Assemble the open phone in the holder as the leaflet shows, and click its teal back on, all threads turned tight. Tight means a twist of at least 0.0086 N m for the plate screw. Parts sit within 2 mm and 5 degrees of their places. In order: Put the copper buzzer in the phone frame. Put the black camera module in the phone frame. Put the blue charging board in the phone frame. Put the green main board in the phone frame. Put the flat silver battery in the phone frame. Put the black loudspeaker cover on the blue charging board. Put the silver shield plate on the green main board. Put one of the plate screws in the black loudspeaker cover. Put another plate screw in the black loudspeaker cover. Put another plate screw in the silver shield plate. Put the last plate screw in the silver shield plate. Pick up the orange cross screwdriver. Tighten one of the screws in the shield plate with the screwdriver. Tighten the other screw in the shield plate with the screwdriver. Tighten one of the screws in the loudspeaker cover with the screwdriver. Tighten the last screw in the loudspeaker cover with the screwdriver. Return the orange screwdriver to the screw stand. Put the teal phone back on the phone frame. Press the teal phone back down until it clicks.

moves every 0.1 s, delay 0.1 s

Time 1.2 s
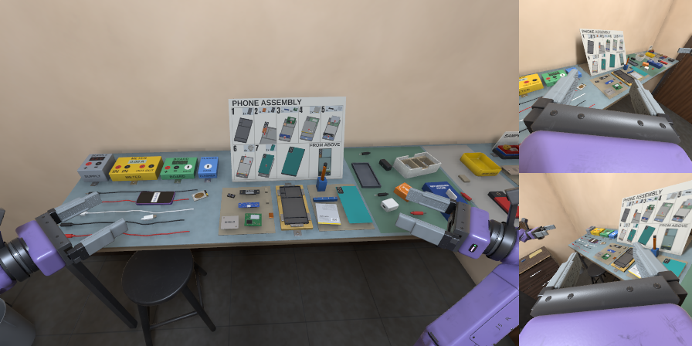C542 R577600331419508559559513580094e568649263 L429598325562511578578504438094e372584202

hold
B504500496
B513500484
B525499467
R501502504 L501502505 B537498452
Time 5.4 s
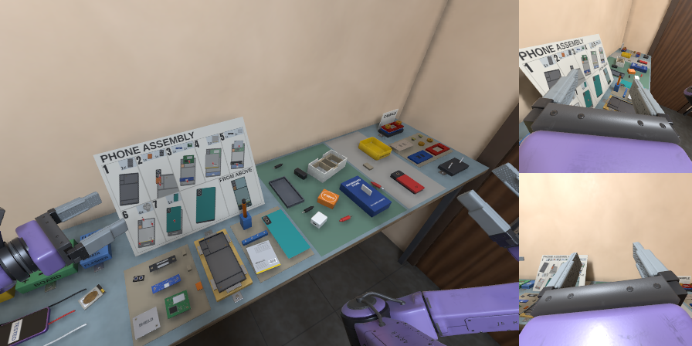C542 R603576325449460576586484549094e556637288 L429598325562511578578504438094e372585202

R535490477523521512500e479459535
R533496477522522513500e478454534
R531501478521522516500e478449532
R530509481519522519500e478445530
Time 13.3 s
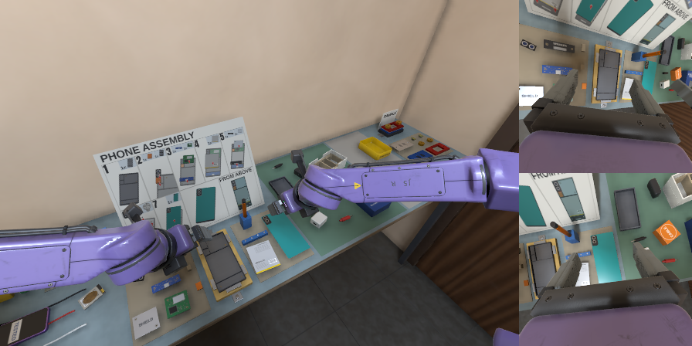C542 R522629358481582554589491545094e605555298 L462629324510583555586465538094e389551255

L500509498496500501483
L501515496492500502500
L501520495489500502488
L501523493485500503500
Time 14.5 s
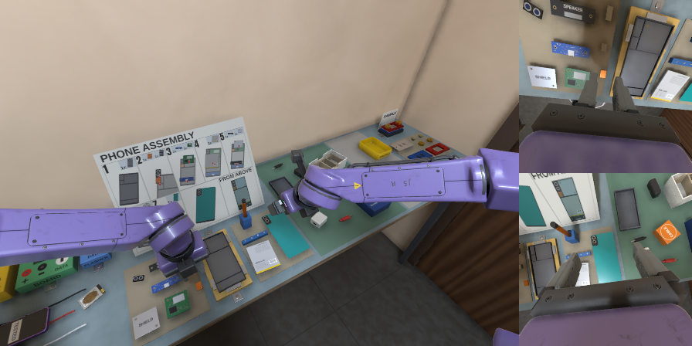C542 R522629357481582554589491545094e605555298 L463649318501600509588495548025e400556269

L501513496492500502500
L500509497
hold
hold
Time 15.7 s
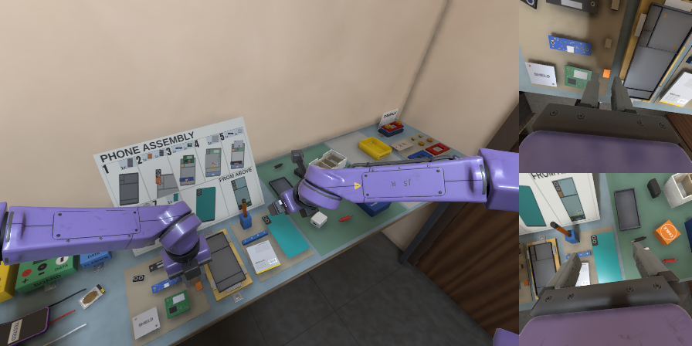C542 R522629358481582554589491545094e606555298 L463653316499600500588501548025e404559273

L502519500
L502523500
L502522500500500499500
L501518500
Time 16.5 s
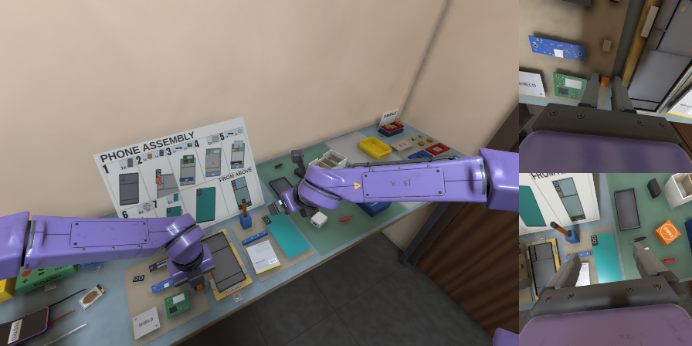C542 R522629358481582554589491545094e606555298 L464663316500600500588500548025e405565275

hold
hold
hold
L500500499500500500493
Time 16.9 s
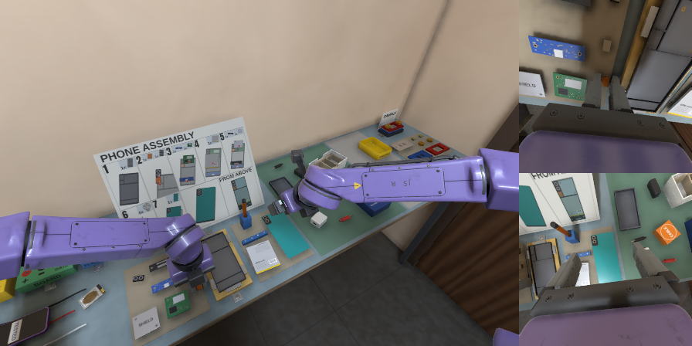C542 R522629358481582554589491545094e606555298 L464663317500600500588500548018e405565275

hold
hold
hold
L500494500
L500487502
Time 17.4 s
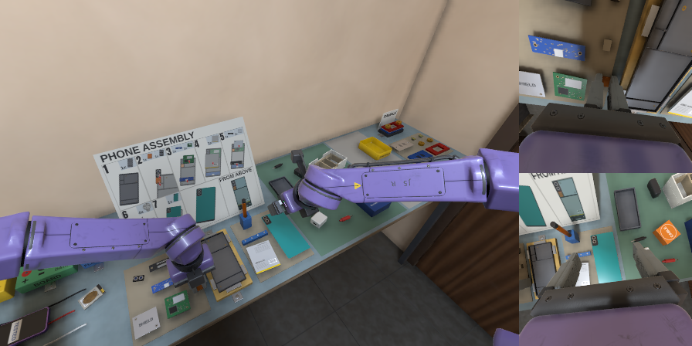C542 R522629358481582554589491545094e606555298 L464663316500600500588500548014e405565275

L501480510
L502477521
L503482537
L504490548
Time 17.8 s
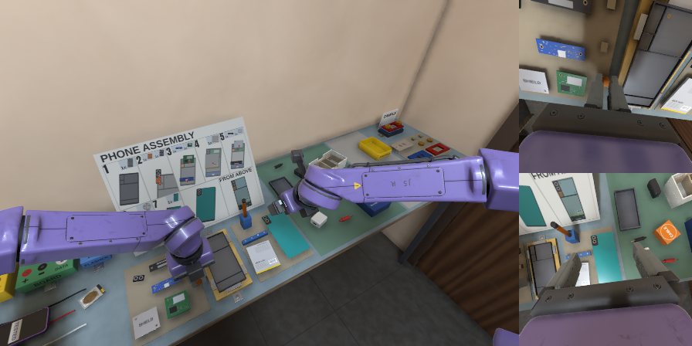C542 R522629358481582554589491545094e606555298 L464658319500600500588500548014e405562275

L504499549
L504503543
L502506530
L501508518
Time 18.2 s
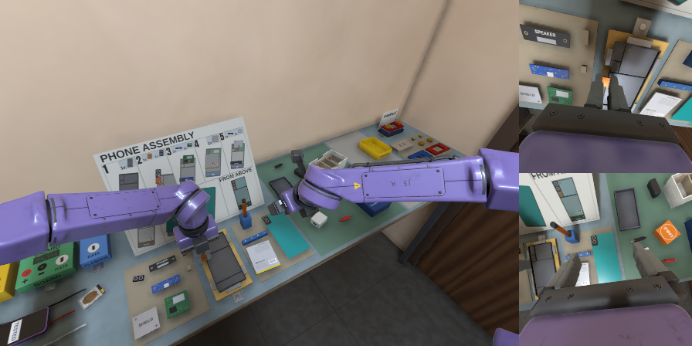C542 R522629357481582554589491545094e605555297 L465655334500600499588500548014e412565279

L500507509
hold
hold
hold
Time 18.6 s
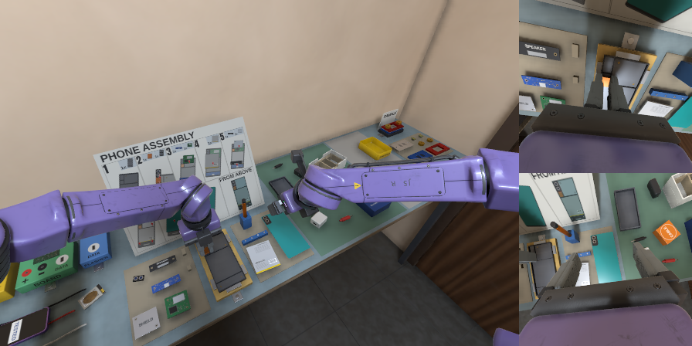C542 R522629358481582554589491545094e606555298 L465658339500600500588500548014e416568281

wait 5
L500501500
L499503500
hold
hold
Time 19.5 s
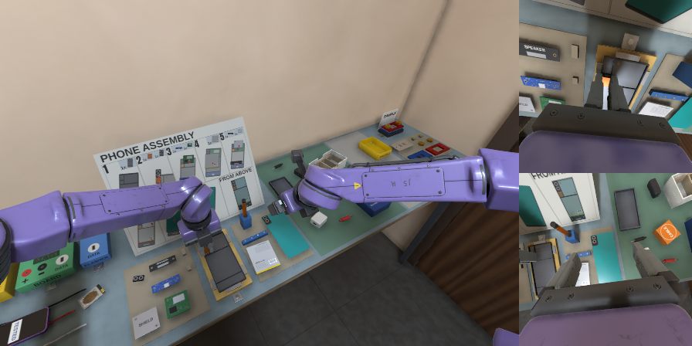C542 R522629358481582554589491545094e605555298 L465658339500600500588500548014e415568281

hold
hold
hold
L500501499
hold
hold
L500500500
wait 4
L500500500500500500507
hold
hold
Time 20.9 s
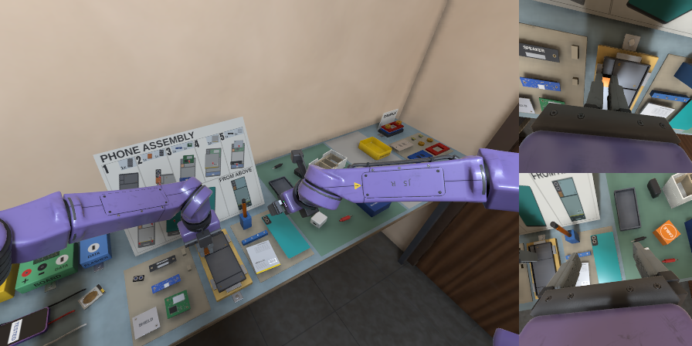C542 R522629358481582554589491545094e606555298 L465659339500600500588500548014e415568281

hold
hold
hold
L499497499
L497491498
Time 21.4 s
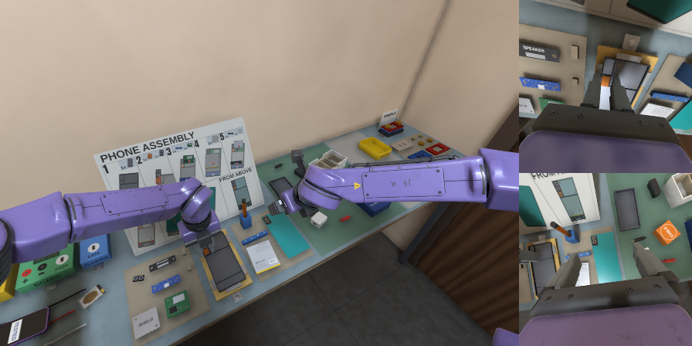C542 R522629358481582554589491545094e606555298 L465659339500600500588500548021e415568281

L488488495500497500500
L475489490500493500500
L461493485500482500500
L451497481500469500500
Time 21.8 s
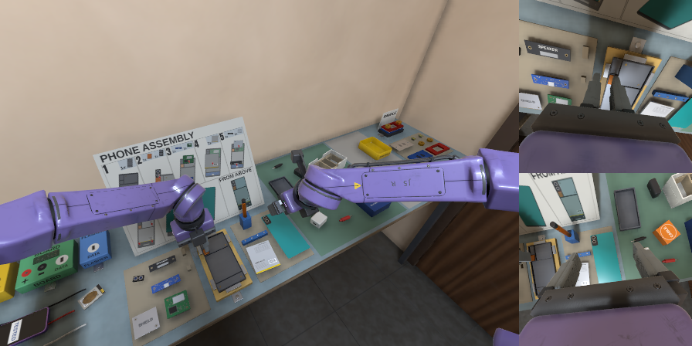C542 R522629358480582554589492545094e605555298 L460656337500600500585500552021e412566279

L448499479500458500503
L450500480500452500500
L452500480499449500500
L453501481499449500500
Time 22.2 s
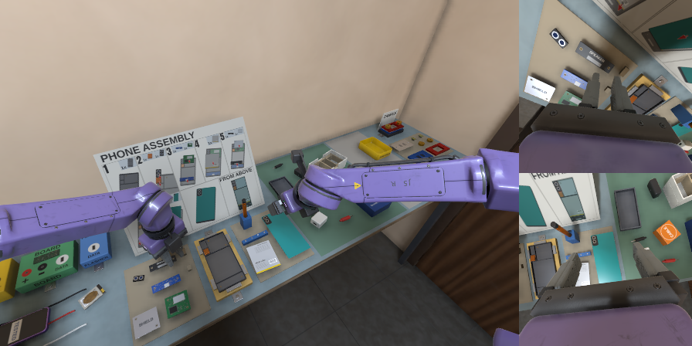C542 R522629358481582554589491545094e606555298 L444655330500600501553499585024e399564271

L454501482499452501500
L456501482499457501500
L462501484500467501500
L471500488500477500500
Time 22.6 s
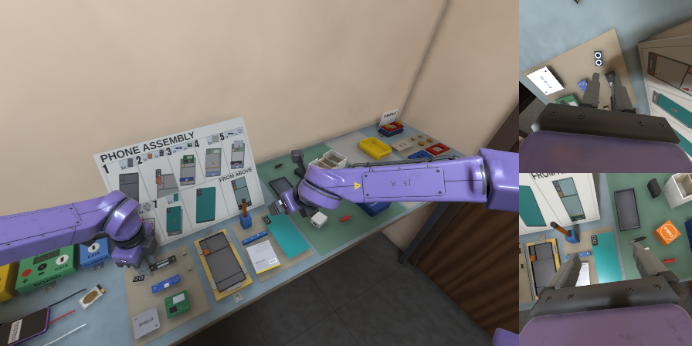C542 R522629358481582554589491545094e606555298 L429655324500600500502500600024e390564262

L481500492500487500500
hold
hold
hold
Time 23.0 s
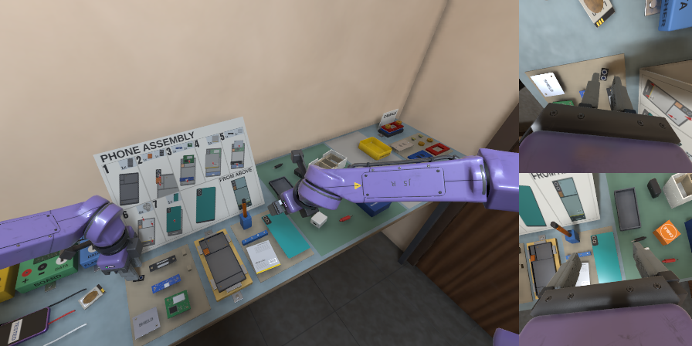C542 R522629358481582554589491545094e606555298 L423656321500600500486500599024e385564256

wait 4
L501504499500499500500
L501508499
L502514498
L501517499500499500500
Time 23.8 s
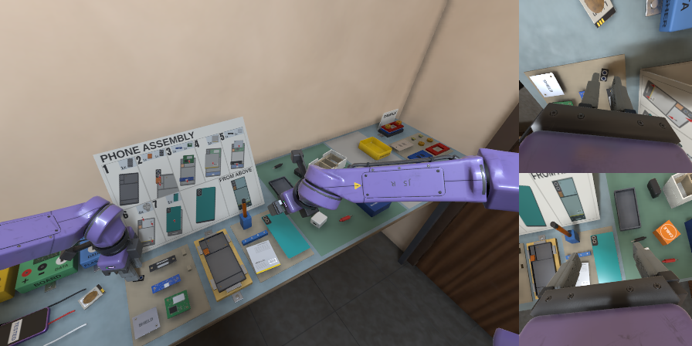C542 R522629358481582554589491545094e605555298 L423657321500600500485500599024e385565256

L501517499
L501513500
L501508499
L500504500
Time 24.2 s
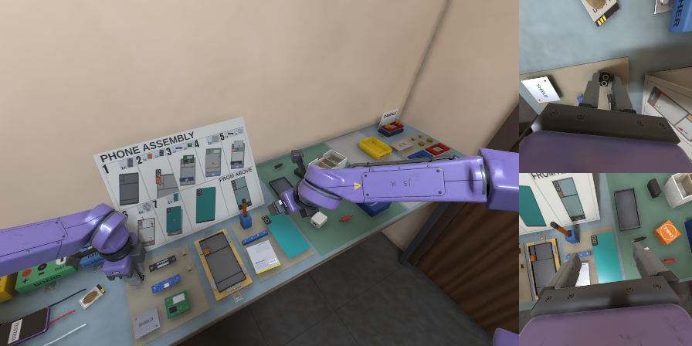C542 R522629358481582554589491545094e606555298 L423662321500600500485500599024e386567258

hold
L500500500500500500494
hold
hold
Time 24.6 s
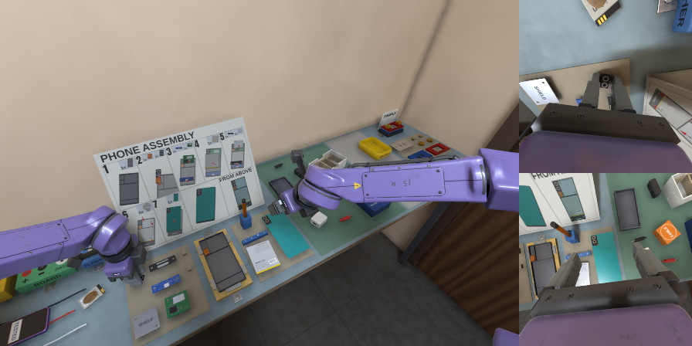C542 R522629358481582554589491545094e606555298 L423663321500600500485500599020e386567258

hold
L500500500500500500494
hold
hold
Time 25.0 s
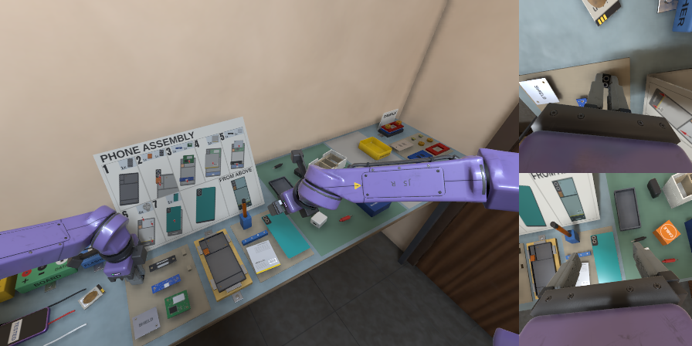C542 R522629358481582554589491545094e606555298 L423663321500600500485500599013e386567258

hold
L500493500
L501486501
L510479506500502500500
L522477512500507500500
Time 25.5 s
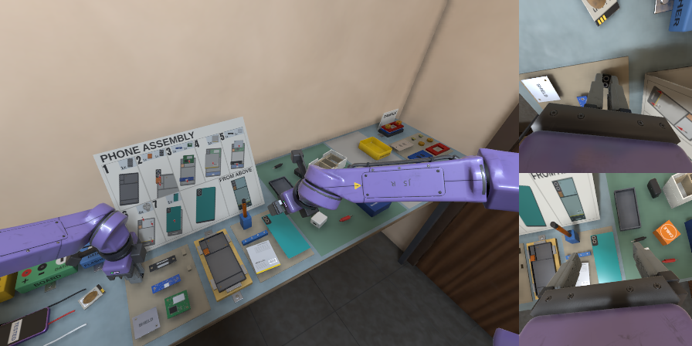C542 R522629358481582554589491545094e606555298 L423660321500600500485500599014e386566257

L534483519500521500500
L541491525500535500500
L543497526500546500500
L542500524500550500500
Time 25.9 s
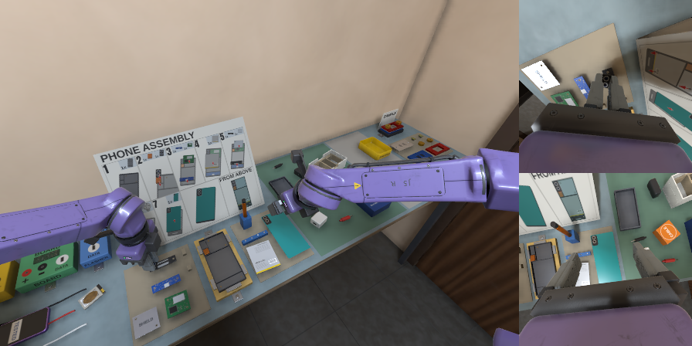C542 R522629358481582554589491545094e605555298 L434655328500600500510500599014e391564263

L540500523500552499500
L539500522500552499500
L539500523500549499500
L540501523501544500500
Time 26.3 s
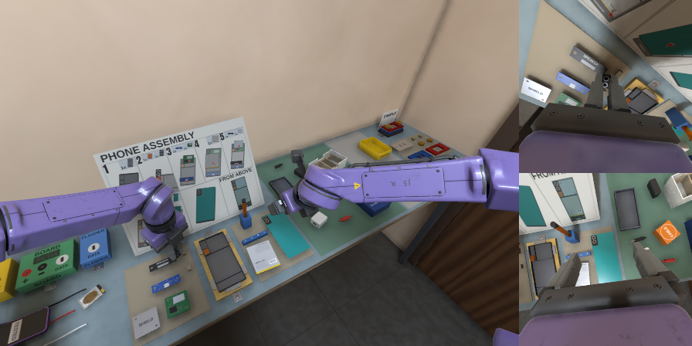C542 R522629358481582554589491545094e606555298 L447655336500600499564501577014e401565273

L538502521501533500500
L534503519501521500500
L525505514
L516508509
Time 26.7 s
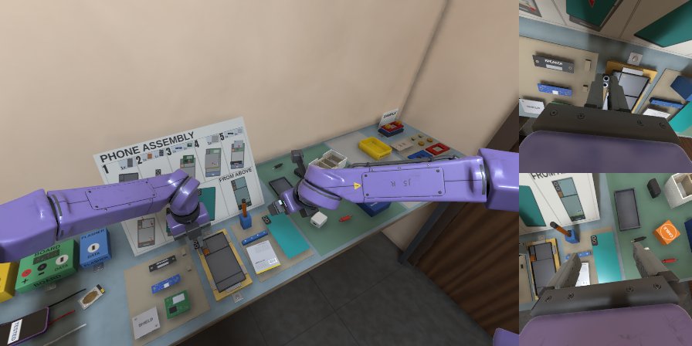C542 R522629358481582554589491545094e605555298 L460656343500600500587501548014e415568281

L508506505
L503504502
L501501501
hold
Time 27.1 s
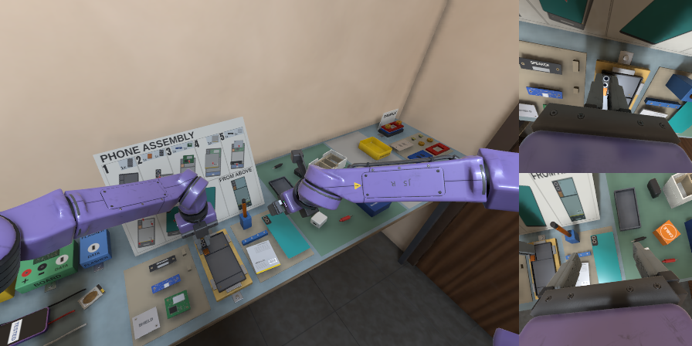C542 R522629358481582554589491545094e606555298 L462658344500600500588500548014e417570282

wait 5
L500502500
L500504500
L500504500
hold
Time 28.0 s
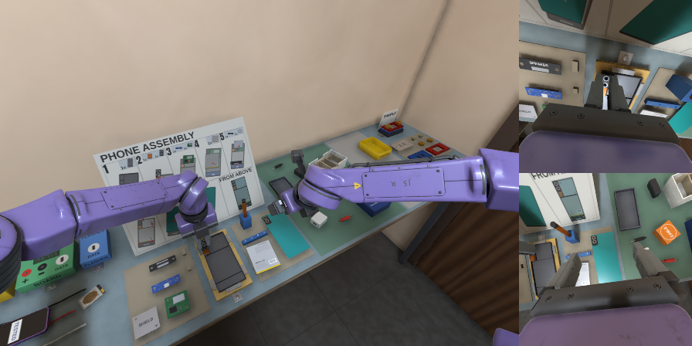C542 R522629358481582554589491545094e605555298 L462658345500600500588500548014e417570282

hold
hold
L500500500500500500507
hold
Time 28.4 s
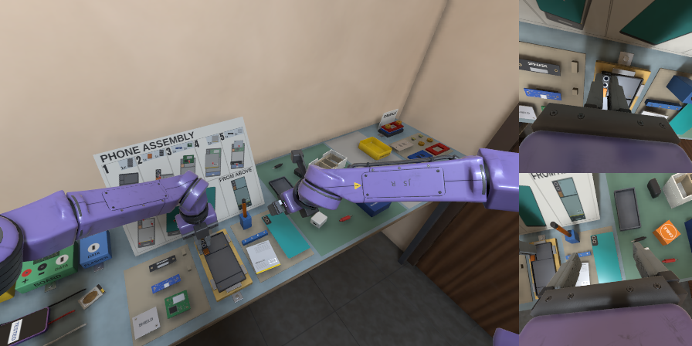C542 R522629358481582554589491545094e606555298 L462659345500600500588500548018e417570282

L500499500
L499495499
L498490497500500500505
L492489489
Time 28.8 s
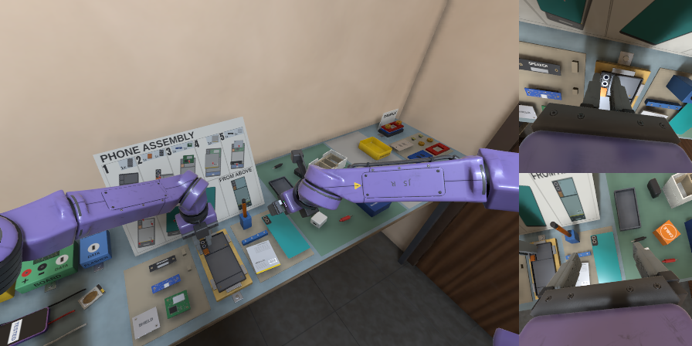C542 R522629357481582554589491545094e605555298 L462658344500600500588500548026e417570282

L486490479500500500520
L477495467e469482482
L471498459500501500519
L468500454
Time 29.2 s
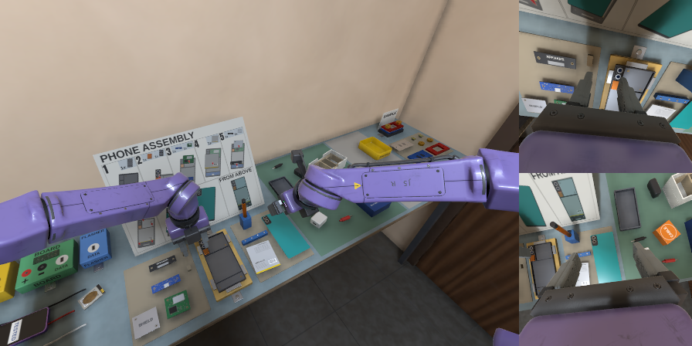C542 R522629357481582554589492545094e605555297 L457655337500600501588500548060e411566279

L469501454499501500512
L472501459499501500500
L476501465499501500505
L483500474
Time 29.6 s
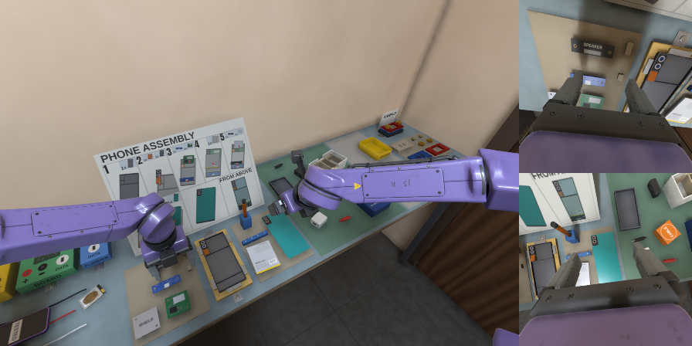C542 R522629358481582554589491545094e606555298 L447656323500600501588500547082e398562270

L488501482
L494500490
hold
hold
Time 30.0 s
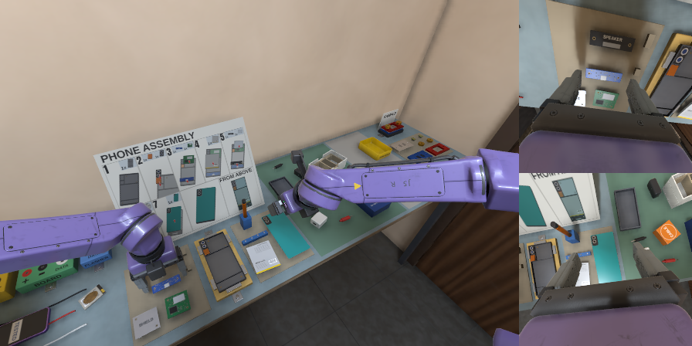C542 R522629358481582554589491545094e606555298 L444656317500600500589500546082e393560264

hold
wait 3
L499506500500499500500
L498512500500498500500
L497516500
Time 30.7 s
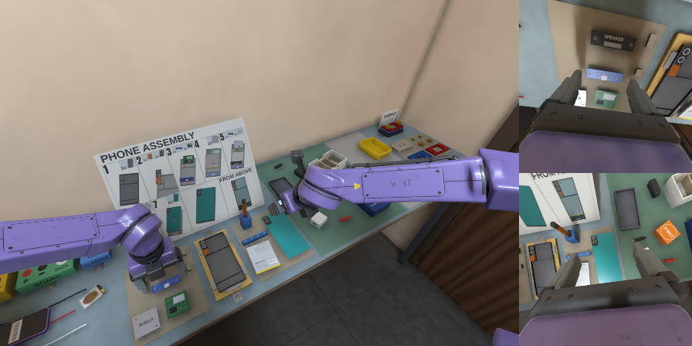C542 R522629358481582554589491545094e605555298 L443657317500600500588500547082e393560264

L498516500
L499511500
hold
hold
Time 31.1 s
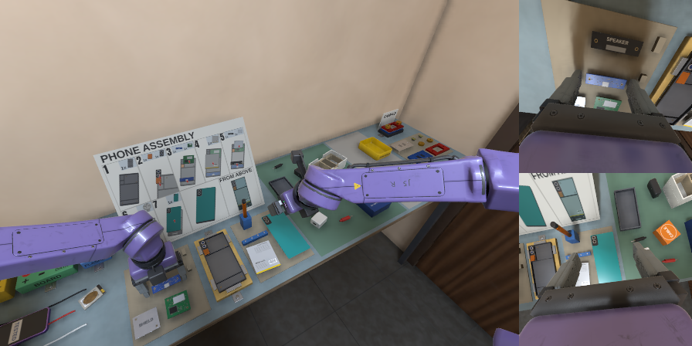C542 R522629358481582554589491545094e606555298 L443662317500600500588500548082e393563265

L500500500500500500493
hold
hold
hold
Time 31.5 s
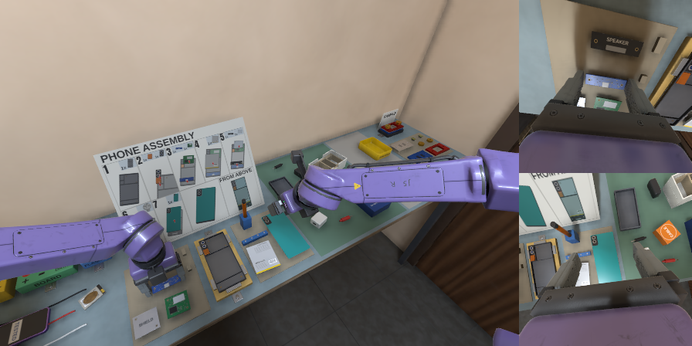C542 R522629358481582554589491545094e605555298 L443662317500600500588500548075e393563265

L500500500500500500493
hold
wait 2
L500494500
L502488500
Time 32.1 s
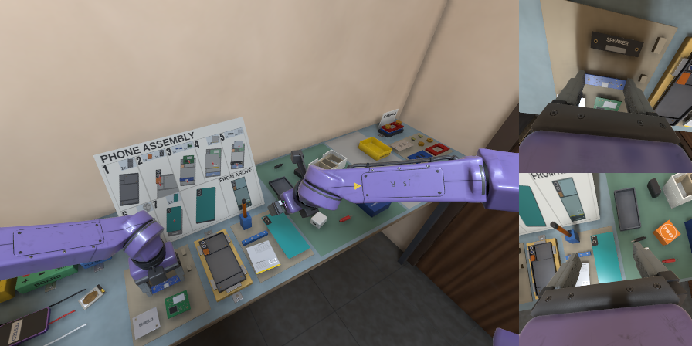C542 R522629358481582554589491545094e605555298 L443662317500600500588500548070e393563265

L512482501
L524482501
L540487502
L553493503
